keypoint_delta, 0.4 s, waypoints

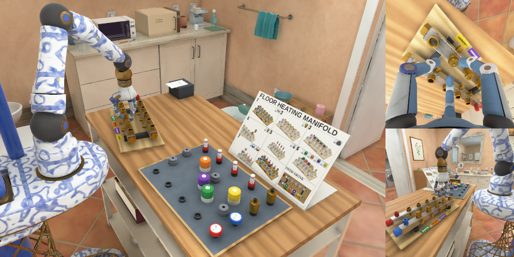R -285 672 1210, -1 100 0, -57 0 82, 42, tips 0 -29 146, 25 14 146, -25 15 147. Base. Camera 801, 1 52 85, 100 -1 0

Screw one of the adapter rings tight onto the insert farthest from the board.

R639513430481500488518499516t500497500i503502500m498501500 B500500500
